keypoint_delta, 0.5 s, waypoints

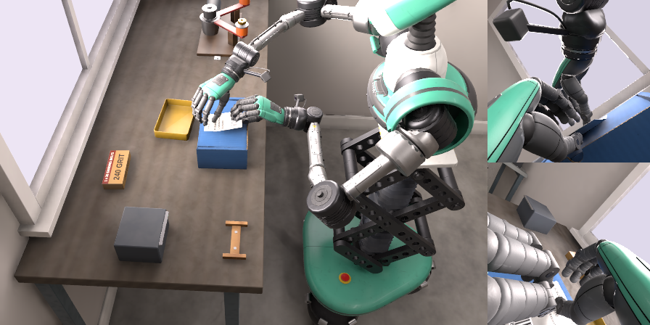R -94 945 1011, -28 90 -32, -60 -43 -67, 29, tips 15 25 124, 21 70 125, 4 69 125, -13 70 121, -27 72 109. L -11 942 1025, -88 47 -1, 47 88 -4, 21, tips 15 -27 124, 21 -63 125, 4 -63 125, -13 -64 121, -27 -66 109. Base. Camera 1905, 1 75 66, 100 -1 0

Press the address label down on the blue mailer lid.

R500504500503502504496497497t499495501i500500500m500500500r500500500l500500500 L508499500499496499503504499t499496500i500501500m500499500r500500500l500500500 B500500500
